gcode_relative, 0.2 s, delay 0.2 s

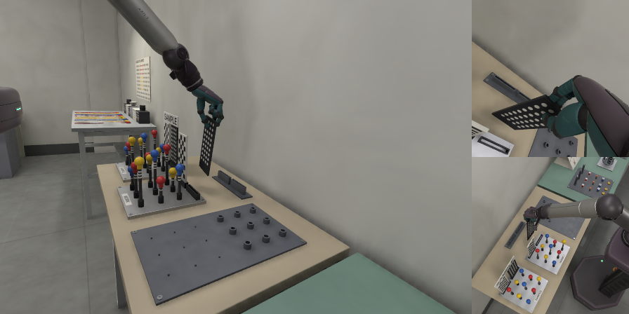R 619 228 1081, 4 -8 -100, 99 16 2, 1, tips 16 41 123, 23 57 125, 5 56 124, -10 42 56, -22 42 51. Base. Camera 369 -553 1208, 40 87 -27, 91 -40 8

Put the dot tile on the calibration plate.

G91 G1 X-7.1 Y-6.2 Z-11.7 A0.7 B0.2 C-0.1 S0.0
